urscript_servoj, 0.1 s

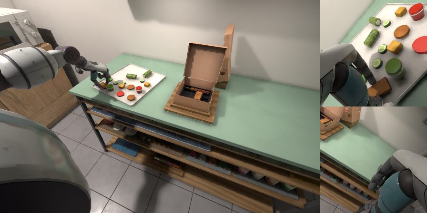R joints 149 81 -97 141 -96 70 -138, 521 -251 292, 1 0 -100, 93 38 1, 22, tips 21 36 153, 30 80 154, 6 79 154. L joints -24 69 53 90 87 -48 -25, 505 827 25, 2 12 -99, -100 5 -2, 15, tips 21 -32 152, 23 -81 154, 9 -54 83. Torso joints 365. Base. Head 44 44. Camera 215 56 539, 52 50 -69, 69 -72 0
servoj([2.5995, 1.4161, -1.6896, 2.4686, -1.6758, 1.2263, -2.4118]) # right
rq_move(207) # right
set_thumb([0.021, 0.036, 0.153]) # right
set_index([0.030, 0.080, 0.154]) # right
set_middle([0.006, 0.079, 0.154]) # right
servoj([-0.4247, 1.2000, 0.9296, 1.5767, 1.5193, -0.8306, -0.4416]) # left
rq_move(223) # left
set_thumb([0.021, -0.032, 0.152]) # left
set_index([0.023, -0.081, 0.154]) # left
set_middle([0.009, -0.054, 0.083]) # left
set_torso([0.365])
set_base([0.000, 0.000, 0.0000])
set_head([0.7668, 0.7669])

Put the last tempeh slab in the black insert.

set_thumb([0.021, 0.037, 0.153]) # right
servoj([-0.4259, 1.1977, 0.9480, 1.5830, 1.5138, -0.8555, -0.4355]) # left
rq_move(255) # left
set_thumb([0.022, -0.037, 0.152]) # left
set_index([0.024, -0.075, 0.153]) # left
set_middle([0.009, -0.054, 0.080]) # left
set_base([0.000, 0.000, 0.0001])
set_head([0.7662, 0.7658])
